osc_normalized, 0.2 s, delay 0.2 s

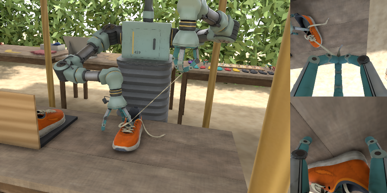R 409 -71 26, 9 15 -98, -48 87 9, 142, tips 0 -82 147, 71 41 147, -71 41 147. L 565 206 350, 0 0 -100, -25 97 0, 0, tips 0 6 134, 6 -4 135, -6 -4 135. Base. Camera 1448 172 535, -94 -11 -32, -13 99 5

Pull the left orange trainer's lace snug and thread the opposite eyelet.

[0.000, 0.000, 0.000, 0.000, 0.000, 0.000, -0.88, 0.000, 0.000, 0.000, 0.000, 0.000, 0.000, 0.000, 0.000, 0.000, 0.002, 0.019, 0.017, 0.000, 0.000, 0.000, 1.00, 0.000, 0.000, 0.000, 0.000, 0.000, 0.000, 0.000, 0.000, 0.000, 0.000, 0.000, 0.000]
